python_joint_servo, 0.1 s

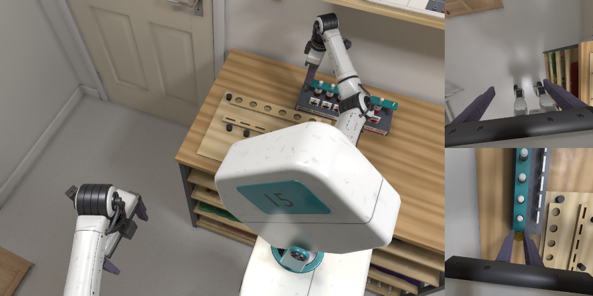R joints -27 65 64 64 -127 108 133, 174 -766 111, 0 0 -100, 8 100 0, 23. L joints 117 25 -94 94 -65 96 -111, 432 86 307, 0 0 -100, 0 -100 0, 128. Torso joints 390. Base. Camera 128 234 1172, 19 -47 -86, -93 -38 0
right.servo_j([-0.474, 1.136, 1.122, 1.112, -2.215, 1.881, 2.321])
right.gripper.move(0.023)
left.servo_j([2.045, 0.444, -1.641, 1.636, -1.135, 1.677, -1.941])
left.gripper.move(0.128)
torso.move(0.390)
base.move(0.000, 0.000, 0.000)

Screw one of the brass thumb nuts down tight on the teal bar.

right.servo_j([-0.409, 1.121, 1.112, 1.113, -2.272, 1.904, 2.720])
right.gripper.move(0.038)
